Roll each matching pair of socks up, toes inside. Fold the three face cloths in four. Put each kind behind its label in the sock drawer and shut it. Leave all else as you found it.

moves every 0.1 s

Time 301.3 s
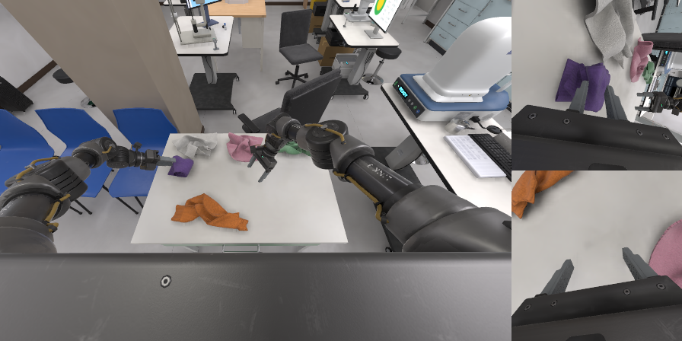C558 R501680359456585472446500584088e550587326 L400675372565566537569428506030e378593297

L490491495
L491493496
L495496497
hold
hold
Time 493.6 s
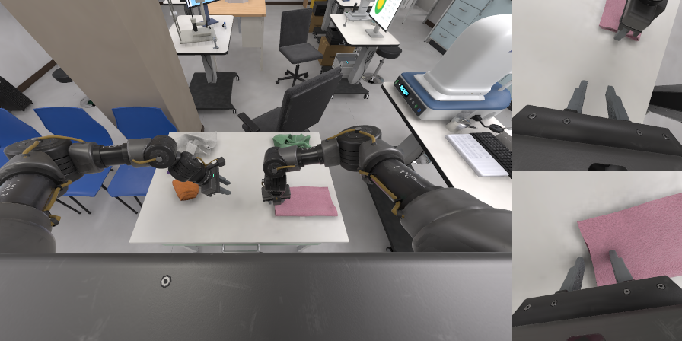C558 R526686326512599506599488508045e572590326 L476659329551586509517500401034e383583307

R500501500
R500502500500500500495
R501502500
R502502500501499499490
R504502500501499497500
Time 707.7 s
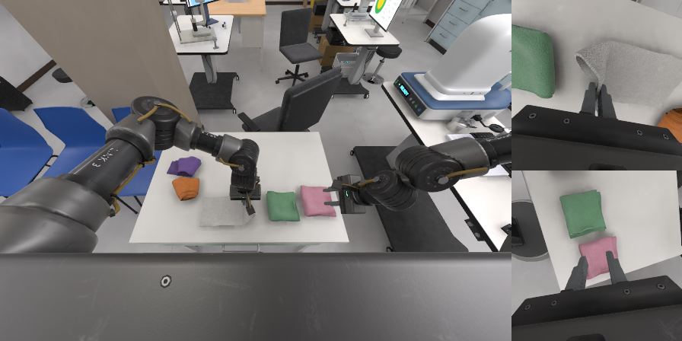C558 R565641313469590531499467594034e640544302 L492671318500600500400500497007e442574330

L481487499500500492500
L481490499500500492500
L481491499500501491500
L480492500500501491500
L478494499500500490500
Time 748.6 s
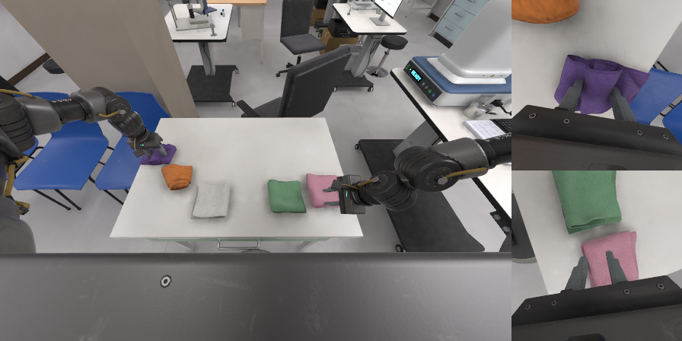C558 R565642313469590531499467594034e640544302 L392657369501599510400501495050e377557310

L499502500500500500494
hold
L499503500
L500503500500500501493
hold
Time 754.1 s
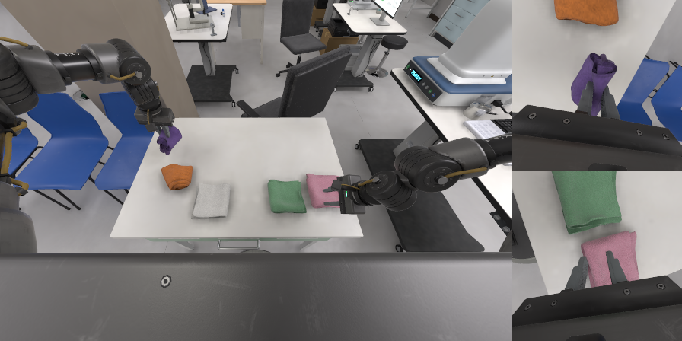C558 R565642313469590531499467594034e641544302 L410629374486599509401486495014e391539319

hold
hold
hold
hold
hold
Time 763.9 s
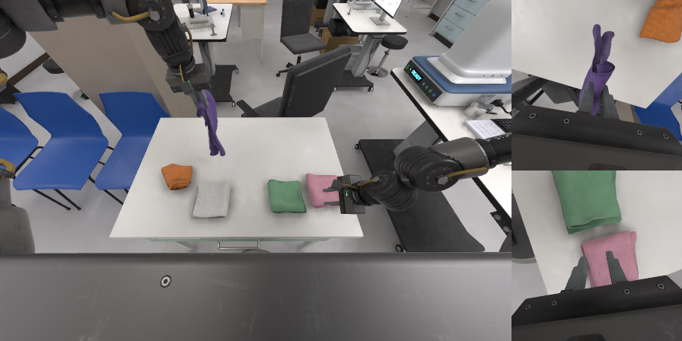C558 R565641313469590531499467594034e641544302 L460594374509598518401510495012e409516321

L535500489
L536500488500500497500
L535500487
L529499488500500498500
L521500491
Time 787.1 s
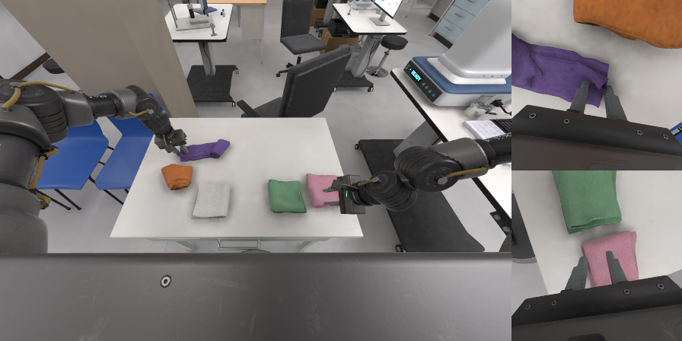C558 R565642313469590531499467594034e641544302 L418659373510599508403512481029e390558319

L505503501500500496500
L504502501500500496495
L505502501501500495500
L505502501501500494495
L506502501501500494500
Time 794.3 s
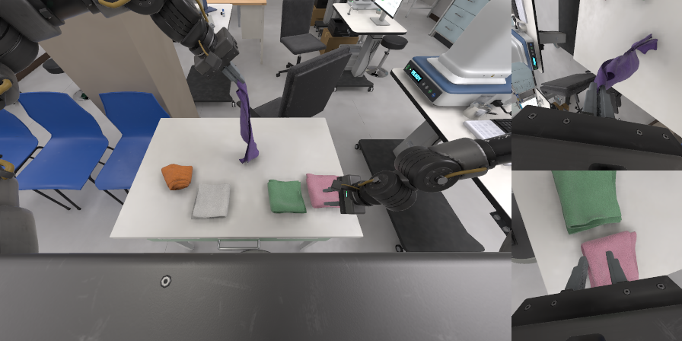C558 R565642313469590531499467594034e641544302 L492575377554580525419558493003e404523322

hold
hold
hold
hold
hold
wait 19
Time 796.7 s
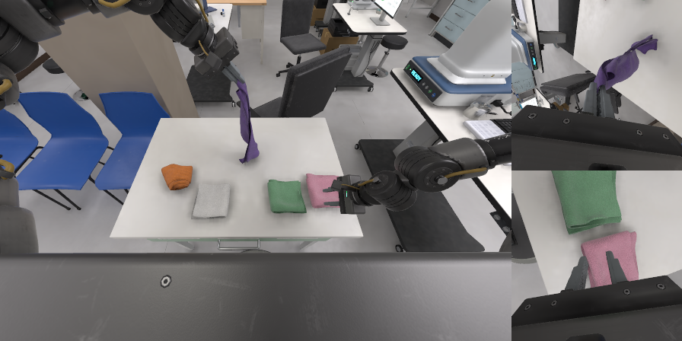C558 R565642313469590531499467594034e641544302 L492575377554580525419558493003e404523322

L512488500500500498500
L524477500500500496500
L531470500500500495500
L530471499501500495500
L524475500501500496500
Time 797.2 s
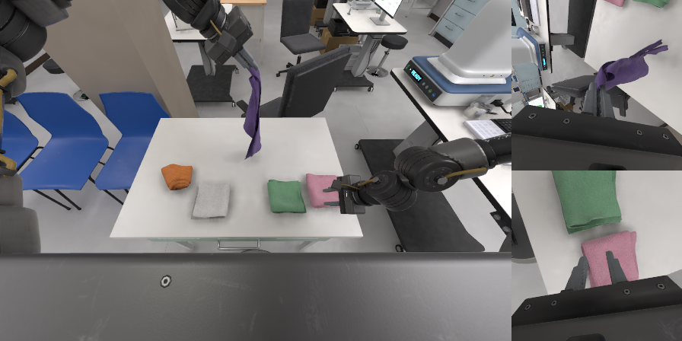C558 R565642313469590531499467594034e640544302 L503564377559576526422562493003e411519323

L517481500501500497500
L508490500500500498500
hold
hold
hold
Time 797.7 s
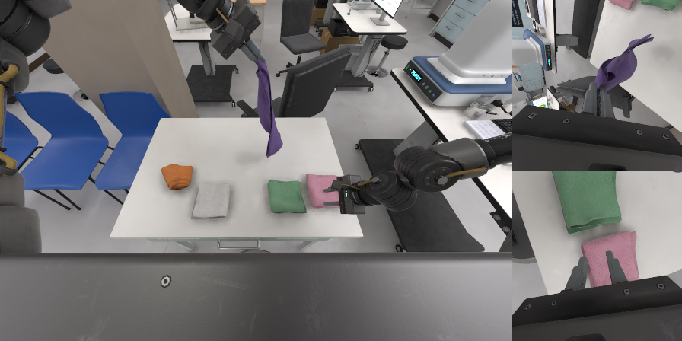C558 R565642313469590531499467594034e641544302 L507560377561575526424564493003e414517323

hold
hold
hold
hold
hold
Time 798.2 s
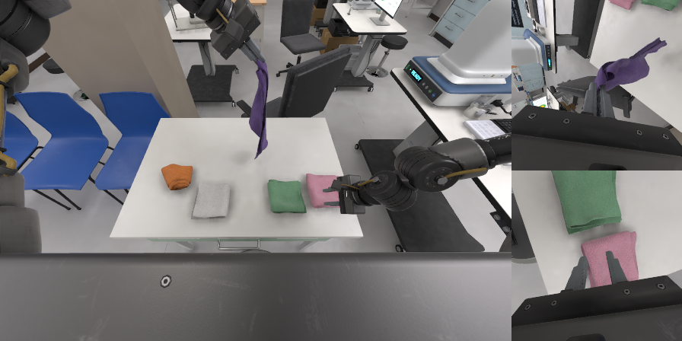C558 R565642313469590531499467594034e641544302 L507560377561575526424564493003e414517324

hold
hold
hold
hold
hold
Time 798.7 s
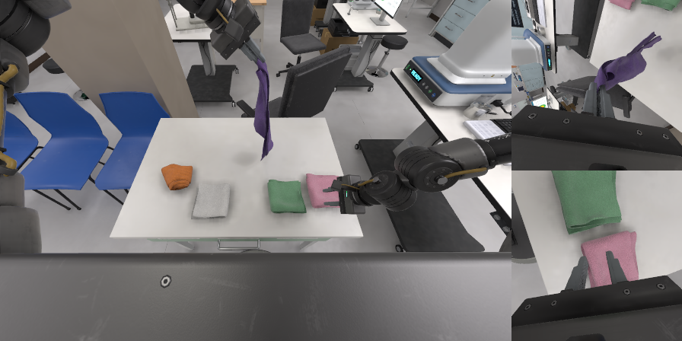C558 R565642313469590531499467594034e641544302 L506560377561575526424564493003e414517324

hold
hold
hold
hold
hold
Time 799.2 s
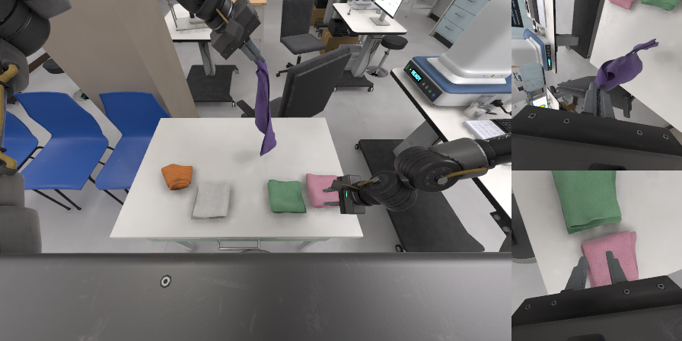C558 R565642313469590531499467594034e641544302 L506560377561575526424564493003e414517324

hold
hold
hold
hold
hold
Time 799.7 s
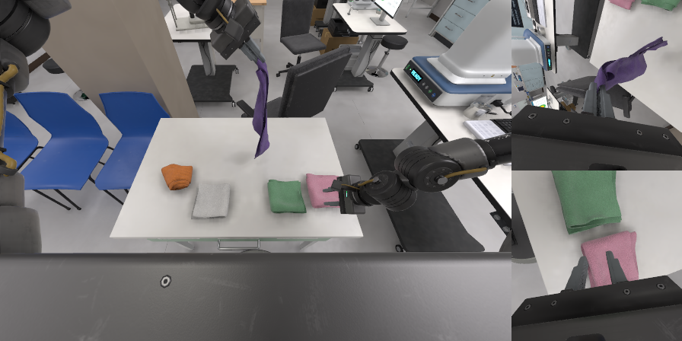C558 R565642313469590531499467594034e641544302 L506560377561575526424564493003e414517324

hold
hold
hold
hold
hold
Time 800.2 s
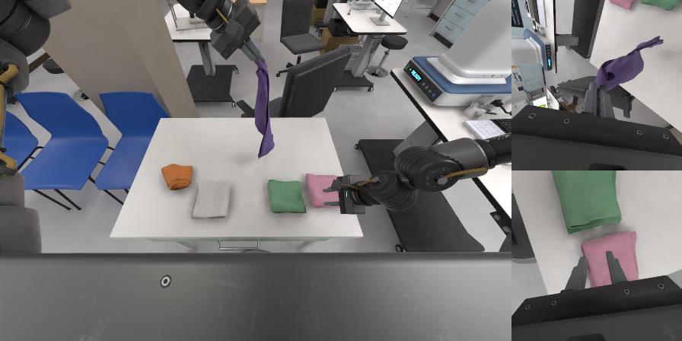C558 R565642313469590531499467594034e641544302 L506560377561575526424564493003e414517324

hold
hold
hold
hold
hold
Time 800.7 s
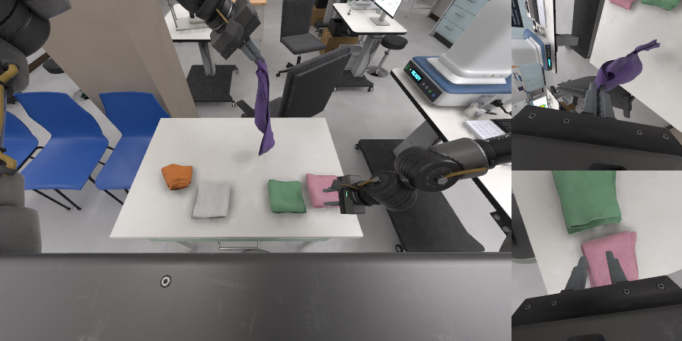C558 R565642313469590531499467594034e641544302 L506560377561575526424564493003e414517324

hold
hold
hold
hold
hold
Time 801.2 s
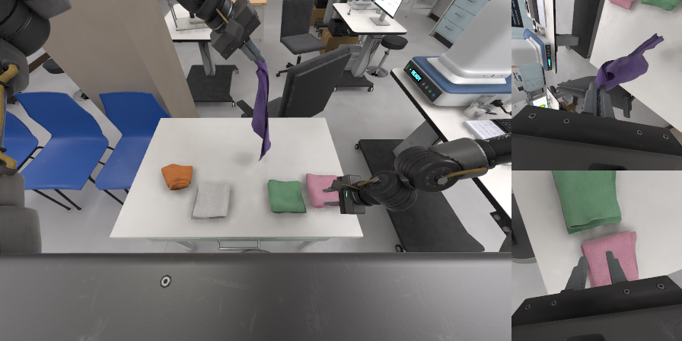C558 R565642313469590531499467594034e641544302 L506560377561575526424564493003e414517324

hold
hold
hold
hold
hold
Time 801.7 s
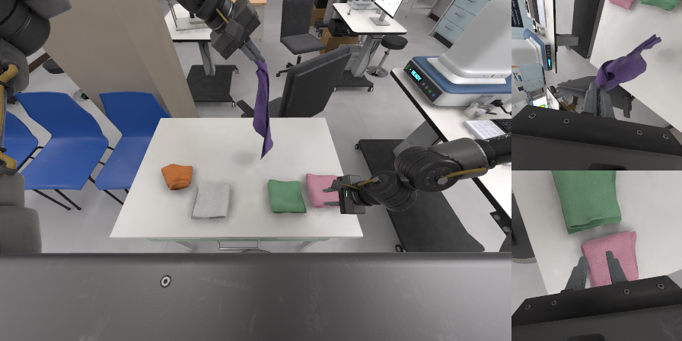C558 R565642313469590531499467594034e641544302 L506560377561575526424564493003e414517324

hold
hold
hold
hold
hold
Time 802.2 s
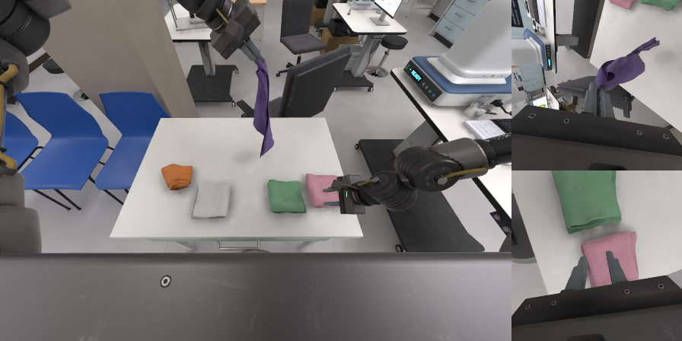C558 R565642313469590531499467594034e641544302 L506560377561575526424564493003e414517324

hold
hold
hold
hold
hold
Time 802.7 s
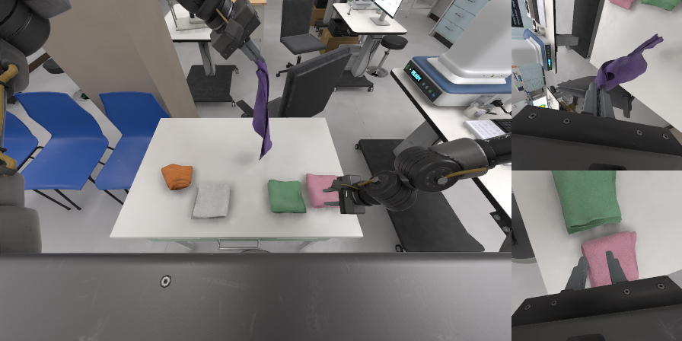C558 R565642313469590531499467594034e641544302 L506560377561575526424564493003e414517324

hold
hold
L509502499500497499500
L518504498500494499500
L527507496501492500500
L529509496501491500500
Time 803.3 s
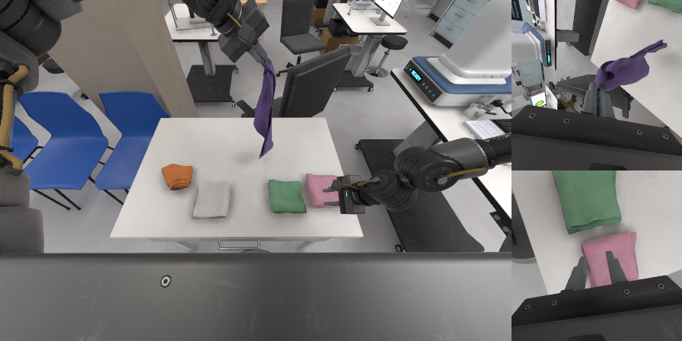C558 R565642313469590531499467594034e641544302 L512562377559575530425565488003e418518325

L522510496500490501500e521497503
L509511498499490502500
L489514500499490502500
L471520503499491502500
L457523505499493502500
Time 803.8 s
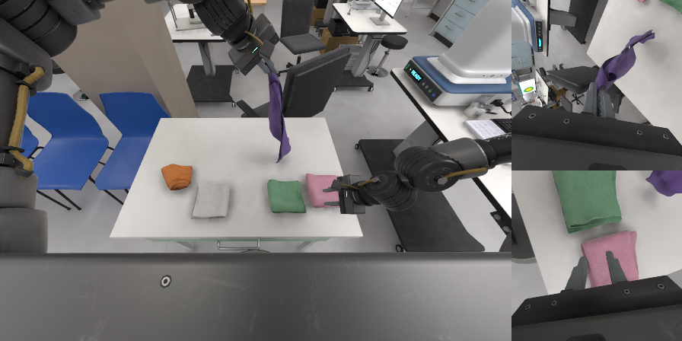C558 R565642313469590531499467594034e640544302 L513569377551577539426562475003e420519326

L451525506499495502500
L448528506499497503500
L452528506
L469519504
L487508501
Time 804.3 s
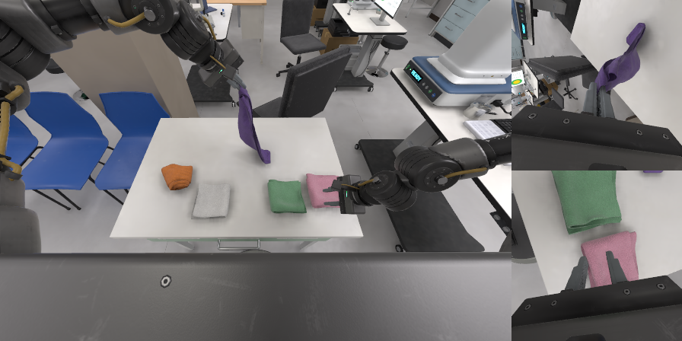C558 R565642313469590531499467594034e641544302 L491581379547579540425559471003e404527323

L499500500500500501500
hold
hold
hold
hold
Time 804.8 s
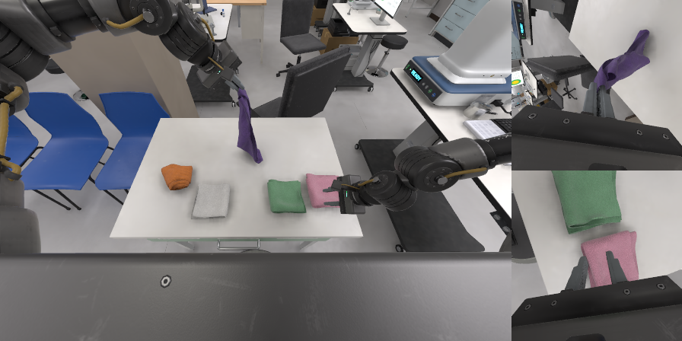C558 R565642313469590531499467594034e640544302 L491581379546579540424559471003e404527323

hold
hold
hold
hold
hold
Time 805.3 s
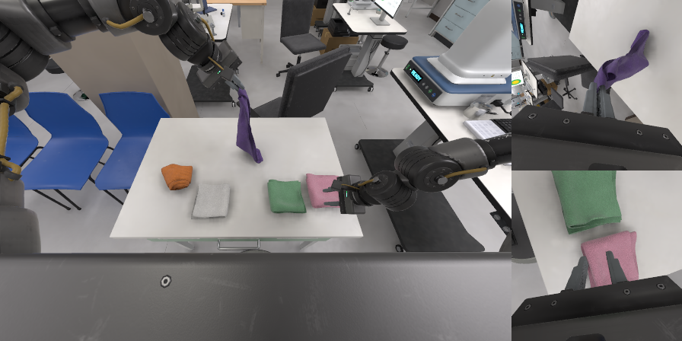C558 R565642313469590531499467594034e640544302 L491581379546579540424559471003e404527323

hold
hold
hold
hold
hold
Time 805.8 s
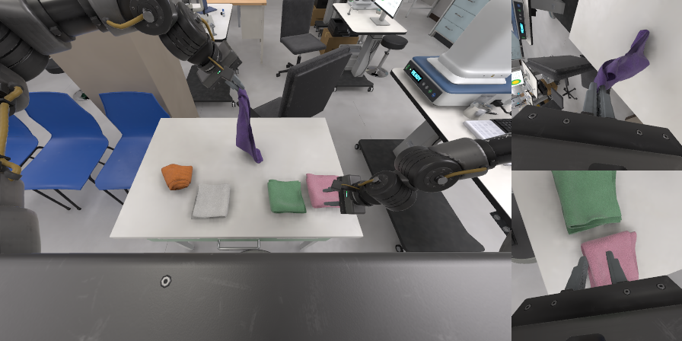C558 R565642313469590531499467594034e641544302 L491581379546579540424559471003e404527323

hold
hold
hold
hold
hold
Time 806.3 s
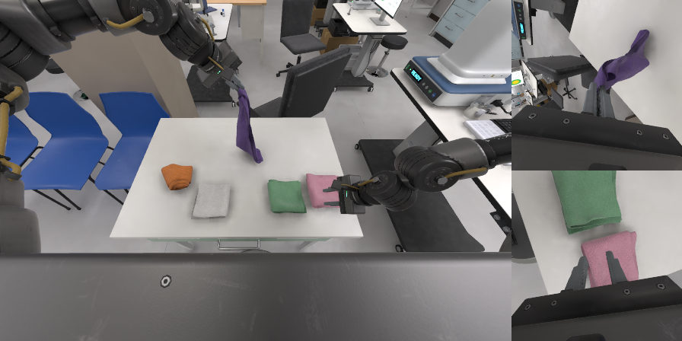C558 R565642313469590531499467594034e641544302 L491581379546579540424559471003e404527323

hold
hold
hold
hold
hold
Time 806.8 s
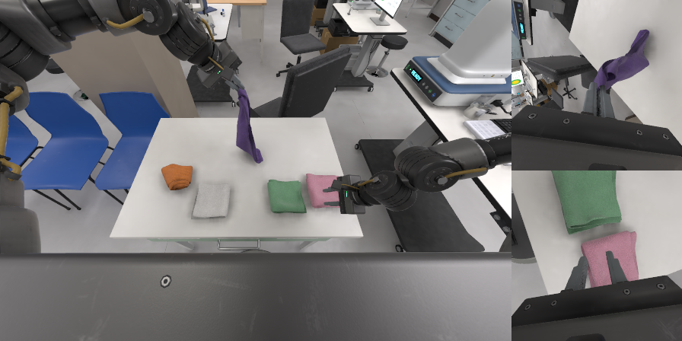C558 R565642313469590531499467594034e641544302 L491581379546579540424559471003e404527323

hold
hold
hold
hold
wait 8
L495504500
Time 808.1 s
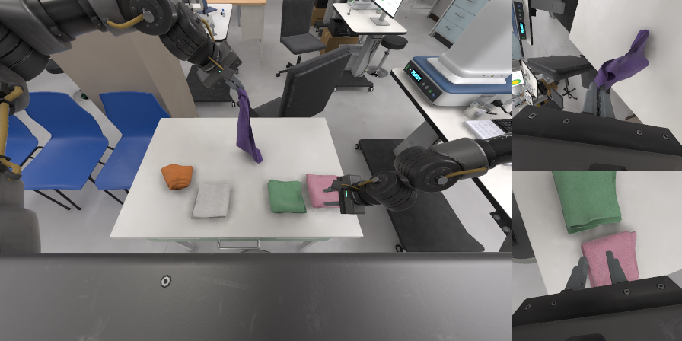C558 R565642313469590531499467594034e641544302 L491581379546579540424559471003e404527323

L490510500
L483516501499501500500e486507496
L477521501499502501500
L475523501499502501500
L475524500499502501500
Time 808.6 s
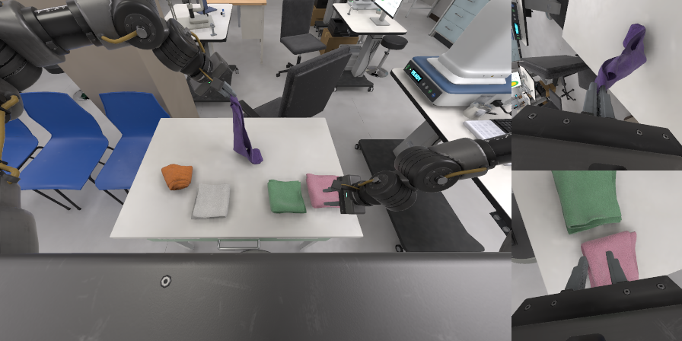C558 R565642313469590531499467594034e641544302 L482589380546580538423558472003e398531321

L475523500499501501500
L475523500499501502500
L475523500499501501500
L476523499499502501500
L475523499498502501500
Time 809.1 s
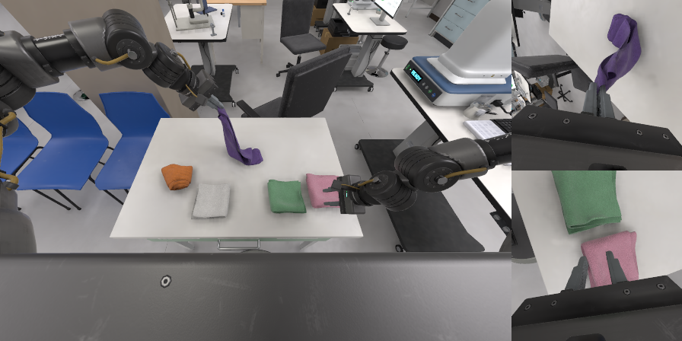C558 R565642313469590531499467594034e641544302 L470601379546581536421556473003e389538318

L475523499498502501500
L475523500499502501500
L475523499499502501500
L475523499
L475522499498501501500
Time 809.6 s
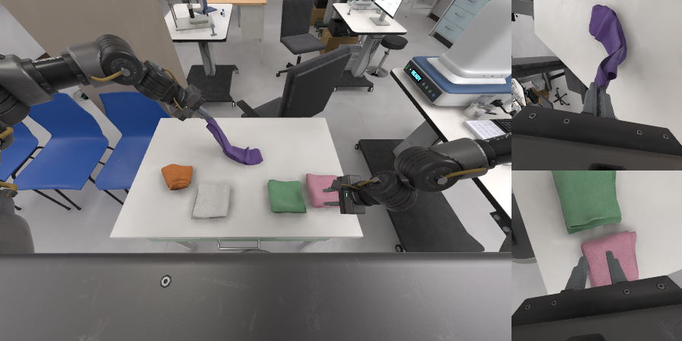C558 R565642313469590531499467594034e641544302 L458612379546583532420554475003e382545314

L480519499
L485513499499501501500
L492507499
hold
L500500500
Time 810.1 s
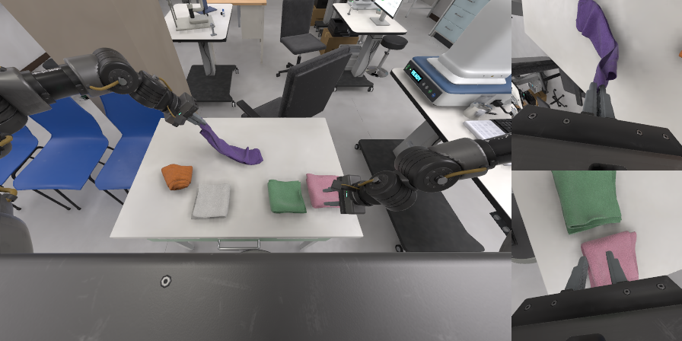C558 R565642313469590531499467594034e641544302 L451618379545584530419553475003e379548312

hold
hold
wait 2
L496504499500501500500
L492509499e495501497
L487515498499501499500
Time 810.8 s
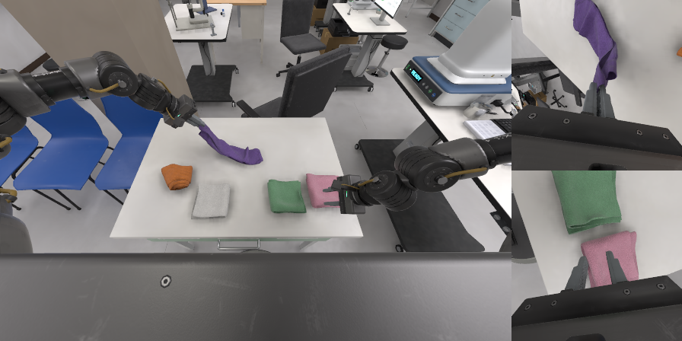C558 R565642313469590531499467594034e641544302 L450620378545584530418553476003e379548312

L483519498499502499500
L481521498
L481522498499502500500
L481522498
L482522498499502500500
